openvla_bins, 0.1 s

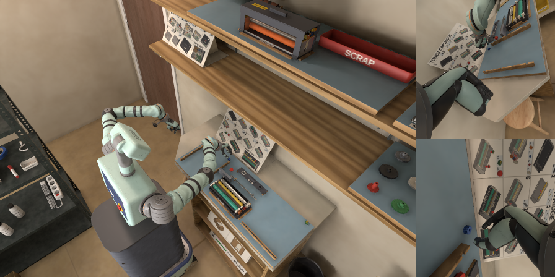R 138 109 1722, 48 80 36, 59 -60 53, 14, tips 13 21 104, 13 58 105, 5 37 62. L -222 -42 1754, 4 67 74, -99 -6 10, 0, tips 18 -37 68, 15 -39 104, 5 -36 63. Base. Camera 1418, -3 -67 -74

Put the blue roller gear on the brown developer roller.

128 129 130 128 128 128 43 128 128 128 128 128 128 128 128 128 128 128 128 128 128 128 0 128 128 128 128 128 128 128 128 128 128 128 128
